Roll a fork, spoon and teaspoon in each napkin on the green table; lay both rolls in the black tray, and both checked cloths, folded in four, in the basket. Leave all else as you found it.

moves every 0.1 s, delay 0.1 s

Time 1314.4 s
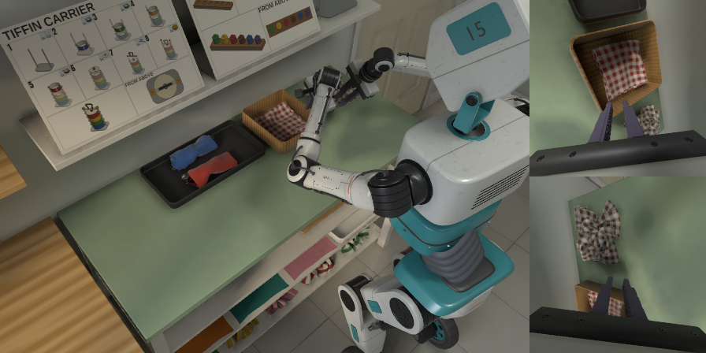C548 R577766587462587533542547423024e673722560 L549766572490587547458453578024e535744475

B500500435
B500500431
L501500500 B500500428
B500500425
B500500422
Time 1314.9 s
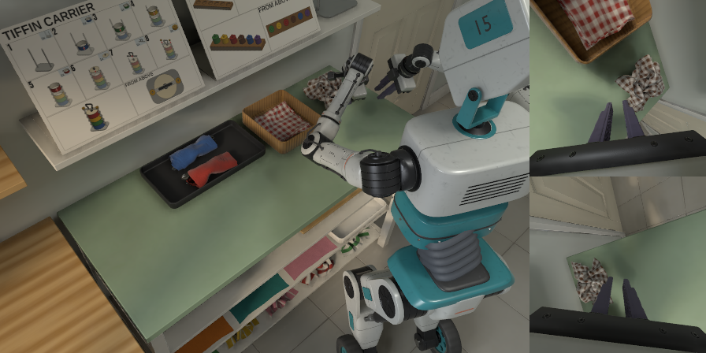C548 R617766597472587541521547414024e702722547 L586766590503588548479453586024e546744500

B500500419
B500500418
R501500500 B500500417
B500500417
B500500417
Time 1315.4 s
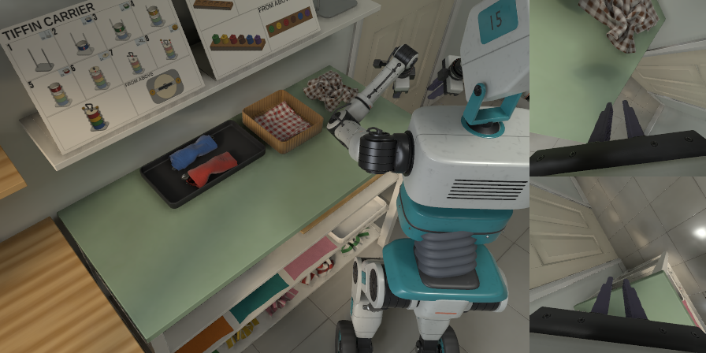C548 R666766596486587548493547412024e731722522 L634766599518588545507453588024e568744525

B500500418
B500500419
B500500420
B500500423
B500500426
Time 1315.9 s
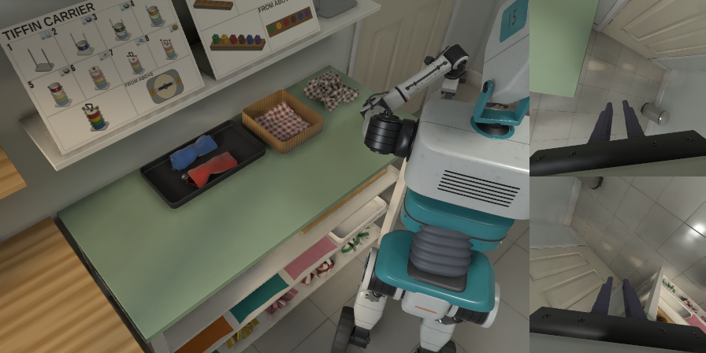C548 R711766580502587550466547419024e751722489 L682766592531588537534453582024e597744543

B500500429
B500500432
R499500500 B500500437
B500500442
B500500447
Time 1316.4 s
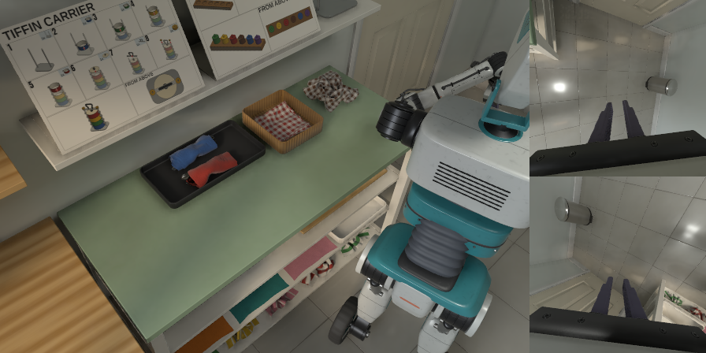C548 R744766556514587548446547430024e759722457 L719766575539588528554453570024e625744549

R500500501 B500500452
L500500501 B500500458
B500500464
L499499501 B500500470
B500500476
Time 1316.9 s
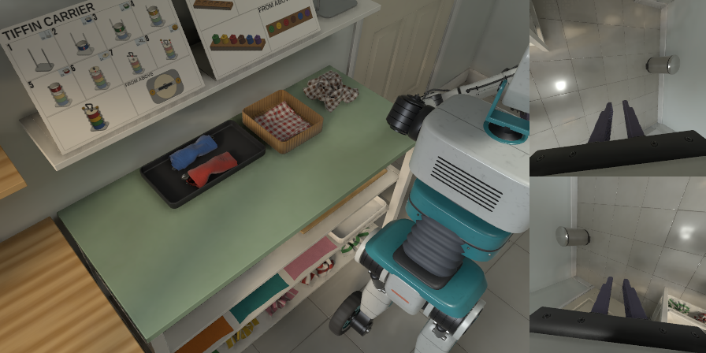C548 R761766537522587545435547440024e759722436 L740766560543588521565453560024e644744550

B500500483
R499500501 L499500501 B500500490
B501500496
B509500500
B522500501
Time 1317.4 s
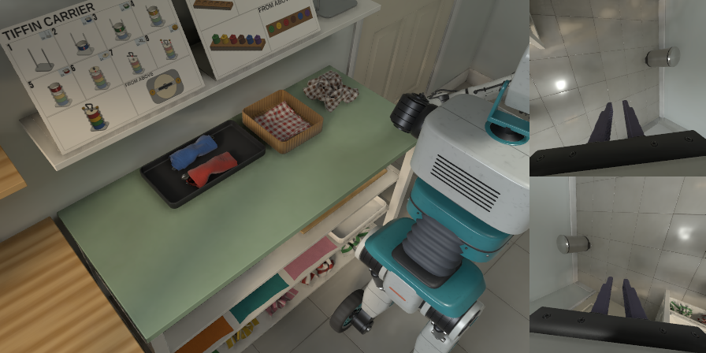C548 R765765531524587544433547443024e758722429 L745765556545587519567453557024e650744550

B536500500
B547500500
B554500500
B558500500
B559500500
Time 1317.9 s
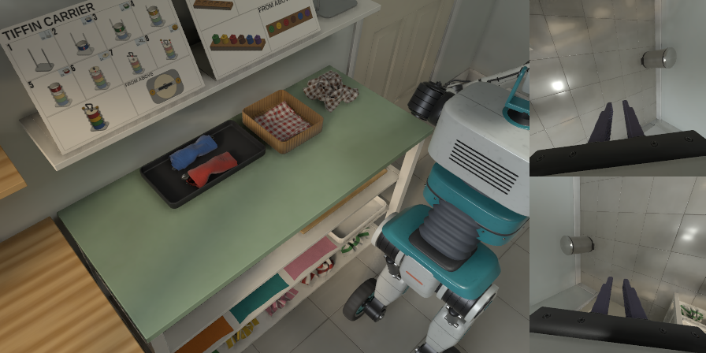C548 R783766547524587543433547443024e774722443 L762765571545587519567453557024e665744563

B556500501
B548500501
B537500500
B523500500
B510500500
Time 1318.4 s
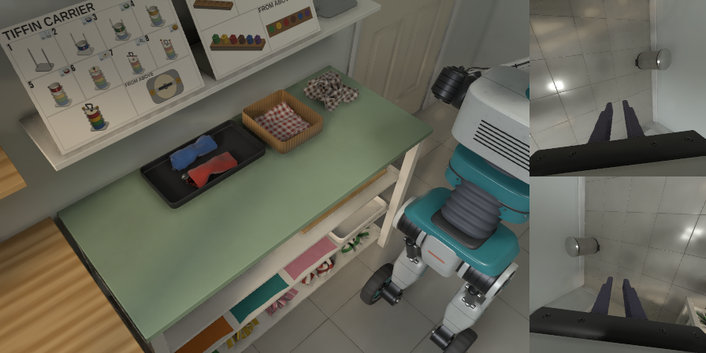C548 R803766565524587543433547443024e795722461 L782766589544588519567453557024e686744582

L499499499 B501500503
B499500510
B500500518
B501500526
R499500501 B502500533
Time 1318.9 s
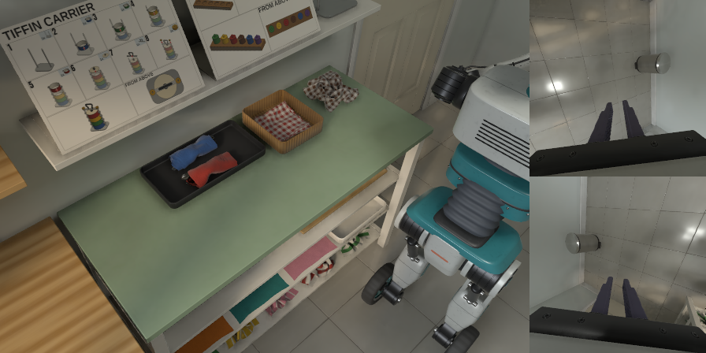C548 R800766570522587544435547440024e797722466 L779766593544587521565453560024e685744584

L499500501 B502500539
R500500501 L499500501 B502500546
B502500553
B503500558
R499500501 B503500563
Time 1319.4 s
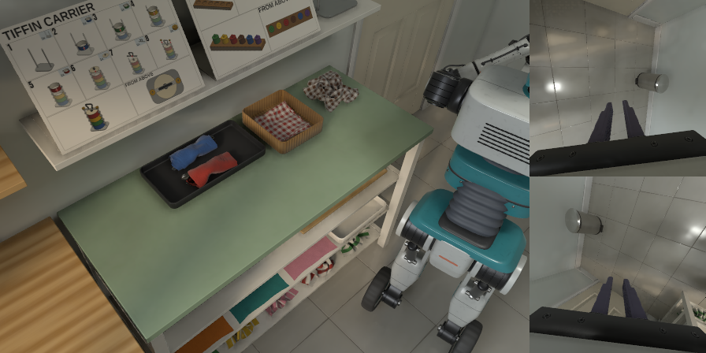C548 R782766591514587548447547430024e798722487 L757765610539587528554453570024e668744585

L499500500500499500500 B503500568
L499500500 B503500572
B503501575
B503501578
B503500580
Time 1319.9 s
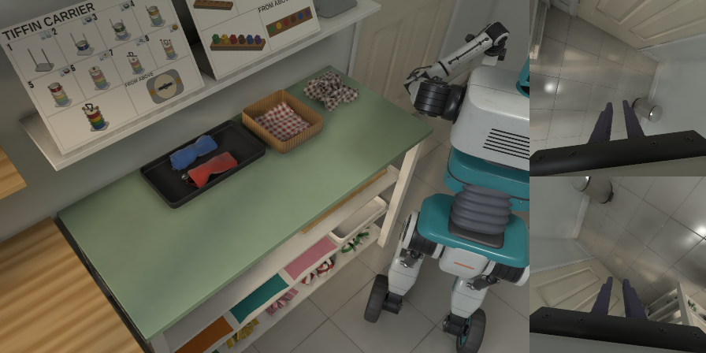C548 R748766617501587550467547418024e792722520 L719766629530587538532453582024e641744580

B503500582
L500500500 B503500582
B503500582
B503500581
B503501579
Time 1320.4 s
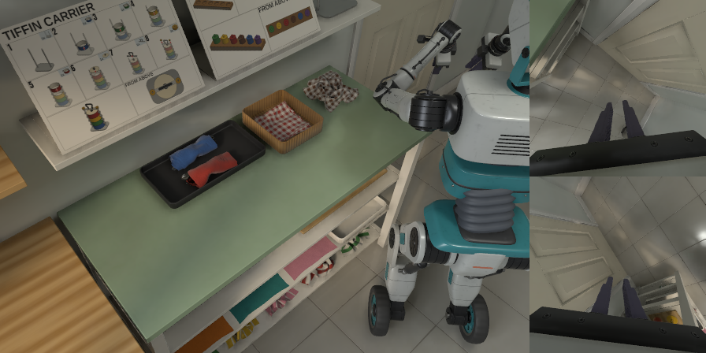C548 R702766634486587547495547412024e774722556 L671766636517587546505453588024e612744565

B503501577
B503500574
B503500570
B502500566
B502500561
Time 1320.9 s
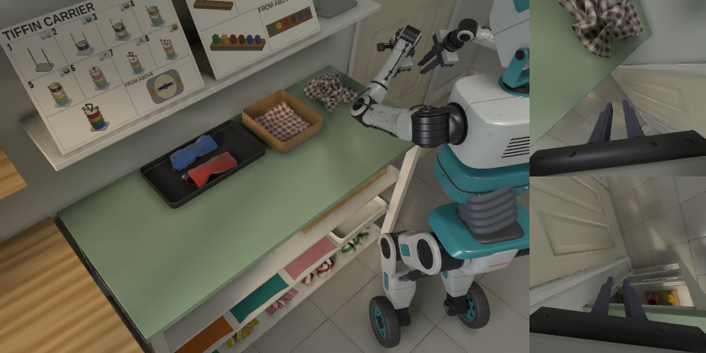C548 R658766637473587541520547414024e748722582 L627766630503587549480453586024e590744545

B502500556
R501500500 B502500550
L501500501 B502500543
B502500536
R501500500 B501500529
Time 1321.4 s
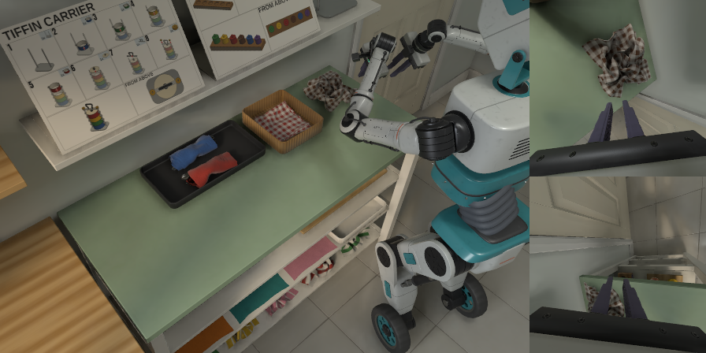C548 R628766631465587535536547420024e726722595 L599766618494587548463453580024e579744526

B500500522
B500500515
R501500501 L501500500
R501500501
hold
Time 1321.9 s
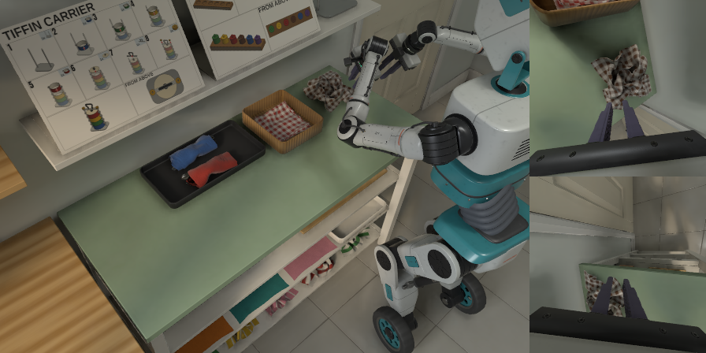C548 R619766628463587533541547422024e717722599 L591766613491587548459453578024e576744519

L501500500500501500500
hold
hold
L499501498499498500500
L497503495498495500503
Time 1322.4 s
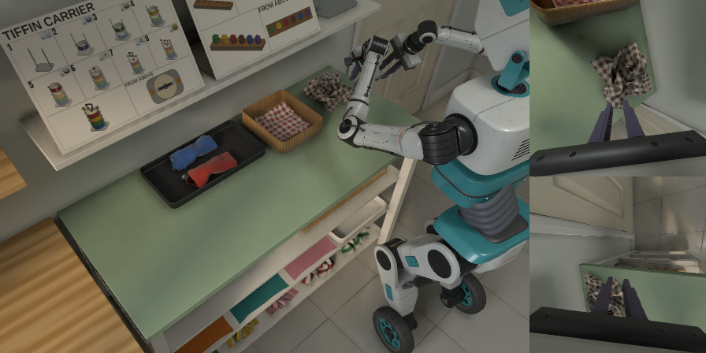C548 R619766628463587533541547422024e718722599 L592766613491587548459453578024e576744520

L494504491496492501500
L492506488494489501500
L491507486493486501500
L490508484492485501500
L489509484492486500500
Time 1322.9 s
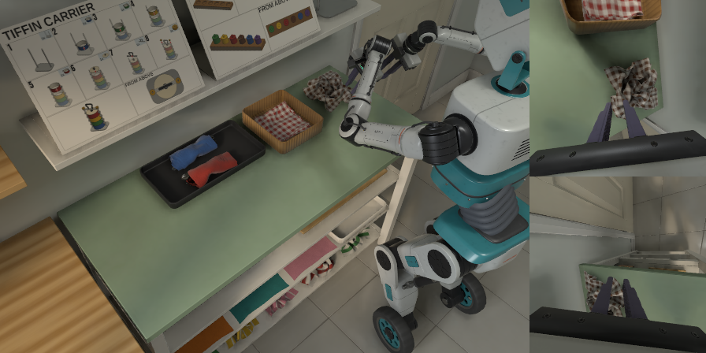C548 R619766628463587533541547422024e718722599 L588769607481591536444460573027e577743521

L489510485493487500500
L488510487494488499500
L487512489494489497503
L486513491495491496500
L486514493496493496500
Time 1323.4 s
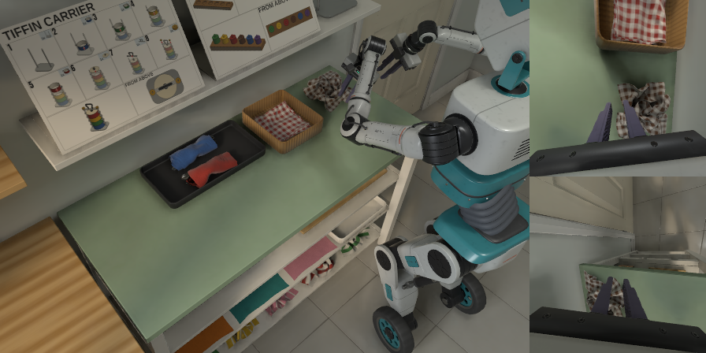C548 R619766628463587533541547422024e718722599 L581775600478596520428470562027e578743522

L487513494497494496500
L489512496497495496500
L491511499497497497500
L493510501498498498500
L495508502499499498500
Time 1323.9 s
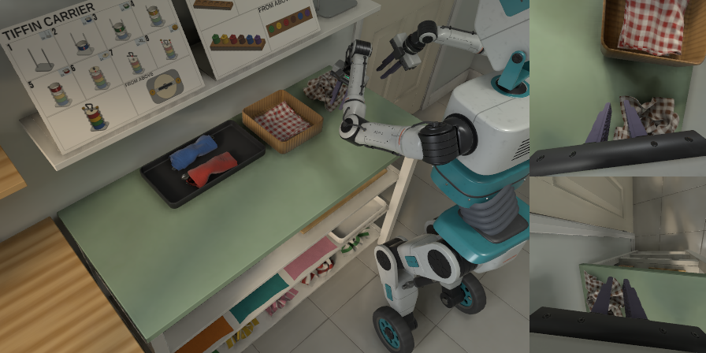C548 R619766628463587533541547422024e718722599 L575781598483598512420480557030e578743521

L496507502499500498500
L497505502
L498503501499500499500
hold
hold
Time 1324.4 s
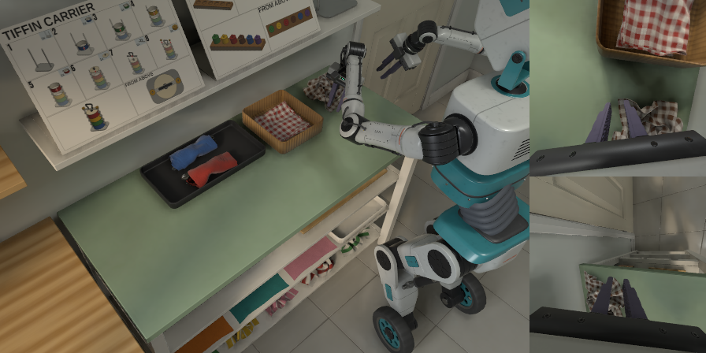C548 R619766628463587533541547422024e718722599 L573784599486599509419483557030e578743522

hold
L499501501
L498503502500500499500
L496504503499500498500
L495505504498500497500
L496505504498500497500
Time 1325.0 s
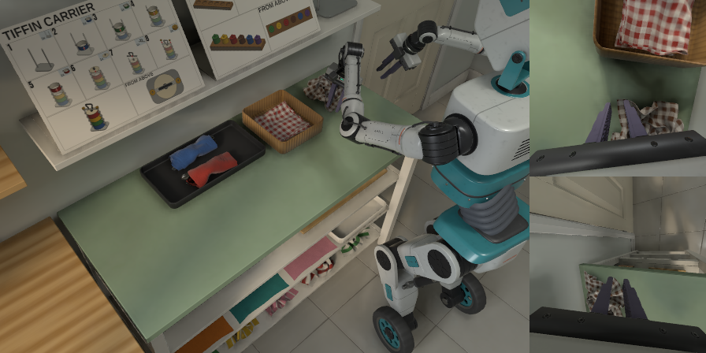C548 R619766628463587533541547422024e718722599 L572786600488599509419485557030e578742522

L497505503498500497500
L497504502497500496500
L497503502497500495500
L498502501497500496500
L499501501498500497500
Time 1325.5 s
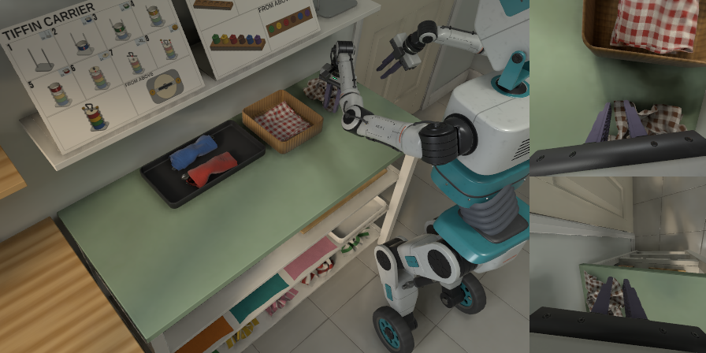C548 R619766628463587533541547422024e718722599 L570788601495600503418494558030e579737526

hold
hold
L500500500
hold
hold
L499501500
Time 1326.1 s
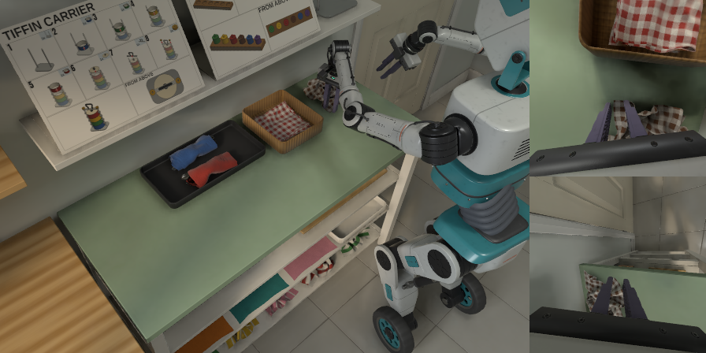C548 R619766628463587533541547422024e718722599 L570788601498600502418497558030e580736527

hold
L500501500
L500501500
hold
hold
hold
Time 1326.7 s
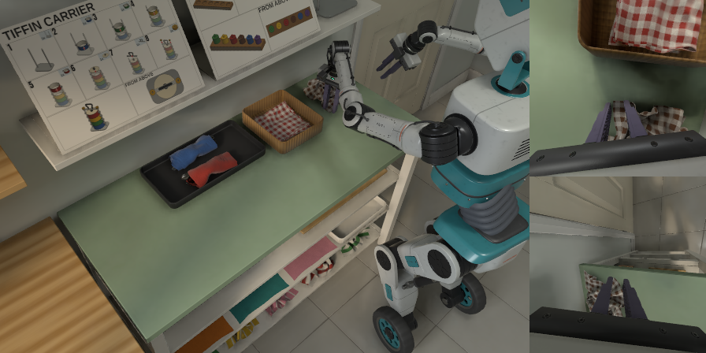C548 R619766628463587533541547422024e718722599 L570789601498600502418497558030e580736527

L500501500
L500502500
L500502500
L500502500
L500503500
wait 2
L500503500500500500496
L499503501
L498503502500500500491
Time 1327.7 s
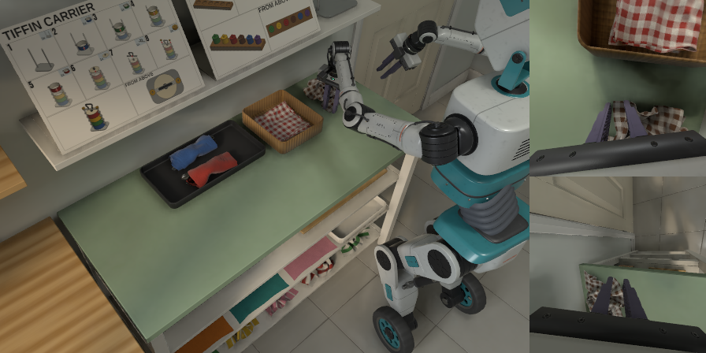C548 R620766628463587533541547422024e718722599 L570789601497600502418497558029e580736527

L497503502
L498503501500500500494
L498503501
L498503501499500500496
L497503502
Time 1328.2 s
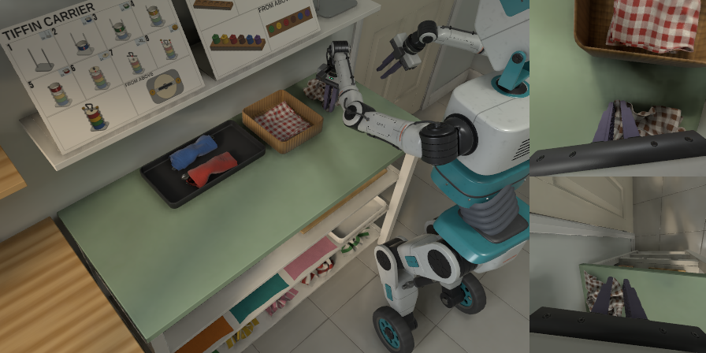C548 R620766628463587533541547422024e718722599 L568789602497600502418496557011e580735527

L498503501500500500500
hold
hold
L499503500500500500496
hold
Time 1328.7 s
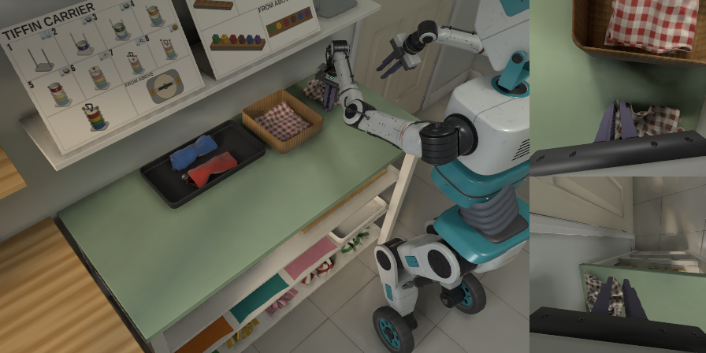C548 R620765628463587533541547422024e718722599 L568789603497600502418496558005e580734528

L500504499500500500504
hold
L500504499499500500495
hold
L500503499
